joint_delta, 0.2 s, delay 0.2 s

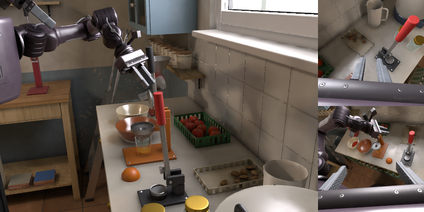R joints 116 40 -64 110 -64 39 -55, 372 46 600, 0 76 -65, 92 -26 -30, 110. L joints 60 92 -44 130 -66 -16 -63, 497 351 359, 69 0 -73, -10 -99 -9, 24. Torso joints 862. Camera 1068 -497 628, -50 80 -33, 85 52 -3

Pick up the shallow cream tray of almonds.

R500500501500500500501500 L417380432389606303460500
